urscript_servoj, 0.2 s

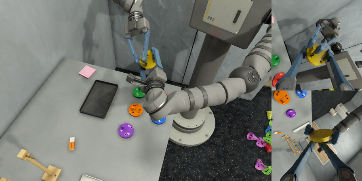R joints 56 66 -47 131 -126 52 -143, 539 -146 328, 64 64 -42, -47 76 45, 10. L joints 75 0 -66 40 -79 125 -78, 501 -135 310, -72 -68 -13, -48 36 80, 72. Camera 982 185 873, -46 -37 -80, -62 78 -1
servoj([0.9723, 1.1505, -0.8223, 2.2935, -2.2020, 0.9002, -2.5042]) # right
rq_move(234) # right
servoj([1.3142, -0.0056, -1.1452, 0.7066, -1.3776, 2.1847, -1.3619]) # left
rq_move(107) # left

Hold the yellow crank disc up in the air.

servoj([0.9569, 1.1609, -0.8174, 2.2712, -2.1047, 0.8515, -2.5662]) # right
rq_move(254) # right
servoj([1.3237, -0.0076, -1.1446, 0.6937, -1.3772, 2.1921, -1.3784]) # left
rq_move(129) # left
